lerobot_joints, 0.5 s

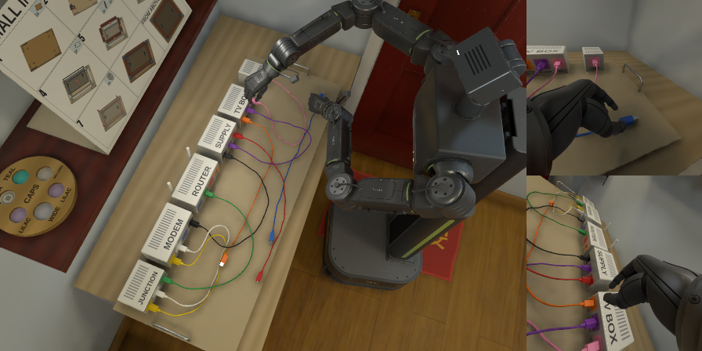R joints 80 48 -91 89 81 -35 4, 618 -157 171, 13 11 -98, 75 63 17, 4, tips 13 28 105, 13 51 105, 6 37 62, -8 34 55, -18 33 50. L joints 48 -6 -93 80 8 -41 110, 385 -291 50, -18 -68 -71, -97 25 0, 13, tips 12 -21 104, 13 -58 105, 5 -36 62, -8 -34 56, -18 -33 50. Torso joints 775. Base. Camera 509 671 1397, 3 -41 -91, -99 -14 3
{"right_j1.pos": 80.4, "right_j2.pos": 47.8, "right_j3.pos": -91.3, "right_j4.pos": 89.3, "right_j5.pos": 81.0, "right_j6.pos": -34.5, "right_j7.pos": 3.6, "right_grip.pos": 4, "right_thumb_x.pos": 12.8, "right_thumb_y.pos": 27.7, "right_thumb_z.pos": 104.7, "right_index_x.pos": 13.0, "right_index_y.pos": 50.7, "right_index_z.pos": 105.2, "right_middle_x.pos": 5.6, "right_middle_y.pos": 37.0, "right_middle_z.pos": 62.4, "right_ring_x.pos": -8.0, "right_ring_y.pos": 34.0, "right_ring_z.pos": 55.3, "right_little_x.pos": -18.1, "right_little_y.pos": 32.6, "right_little_z.pos": 49.8, "left_j1.pos": 47.9, "left_j2.pos": -5.6, "left_j3.pos": -92.8, "left_j4.pos": 80.2, "left_j5.pos": 8.0, "left_j6.pos": -41.3, "left_j7.pos": 110.0, "left_grip.pos": 16, "left_thumb_x.pos": 12.4, "left_thumb_y.pos": -21.3, "left_thumb_z.pos": 104.3, "left_index_x.pos": 12.8, "left_index_y.pos": -57.7, "left_index_z.pos": 105.2, "left_middle_x.pos": 5.4, "left_middle_y.pos": -36.3, "left_middle_z.pos": 62.4, "left_ring_x.pos": -8.1, "left_ring_y.pos": -33.9, "left_ring_z.pos": 55.7, "left_little_x.pos": -17.8, "left_little_y.pos": -32.7, "left_little_z.pos": 50.3, "t1.pos": 774.8, "forward.pos": 0.0, "left.pos": 0.0, "turn_left.pos": 0.0}

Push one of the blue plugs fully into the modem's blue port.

{"right_j1.pos": 80.3, "right_j2.pos": 47.7, "right_j3.pos": -91.3, "right_j4.pos": 89.2, "right_j5.pos": 80.9, "right_j6.pos": -34.5, "right_j7.pos": 3.6, "right_grip.pos": 4, "right_thumb_x.pos": 12.3, "right_thumb_y.pos": 27.5, "right_thumb_z.pos": 104.2, "right_index_x.pos": 12.7, "right_index_y.pos": 50.7, "right_index_z.pos": 105.1, "right_middle_x.pos": 5.5, "right_middle_y.pos": 37.0, "right_middle_z.pos": 62.5, "right_ring_x.pos": -8.0, "right_ring_y.pos": 34.0, "right_ring_z.pos": 54.9, "right_little_x.pos": -17.9, "right_little_y.pos": 32.6, "right_little_z.pos": 49.9, "left_j1.pos": 43.6, "left_j2.pos": -9.8, "left_j3.pos": -92.7, "left_j4.pos": 71.9, "left_j5.pos": 3.3, "left_j6.pos": -37.9, "left_j7.pos": 111.0, "left_grip.pos": 16, "left_thumb_x.pos": 12.3, "left_thumb_y.pos": -21.4, "left_thumb_z.pos": 104.3, "left_index_x.pos": 12.7, "left_index_y.pos": -57.4, "left_index_z.pos": 105.2, "left_middle_x.pos": 5.4, "left_middle_y.pos": -36.4, "left_middle_z.pos": 62.6, "left_ring_x.pos": -8.1, "left_ring_y.pos": -34.2, "left_ring_z.pos": 55.9, "left_little_x.pos": -18.2, "left_little_y.pos": -33.3, "left_little_z.pos": 49.6, "t1.pos": 775.1, "forward.pos": -0.1, "left.pos": 0.0, "turn_left.pos": 0.0}
